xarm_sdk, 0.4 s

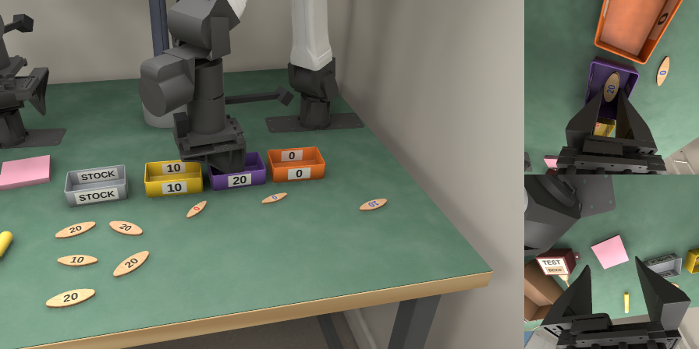R 164 -226 108, -1 1 -100, 0 100 1, 75. L 252 122 20, 0 2 -100, 99 17 0, 27. Camera 882 70 432, -82 12 -55, 14 99 1
right.set_servo_cartesian([163.6, -226.1, 108.3, 179.3, -0.6, -179.8])
right.set_gripper_position(850)
left.set_servo_cartesian([251.7, 122.2, 19.9, 179.7, -1.0, 99.8])
left.set_gripper_position(302)

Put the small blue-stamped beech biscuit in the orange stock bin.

right.set_servo_cartesian([163.8, -225.9, 108.4, 179.3, -0.6, -179.8])
left.set_servo_cartesian([262.7, 123.5, 54.7, 179.2, -0.2, 102.2])
left.set_gripper_position(326)
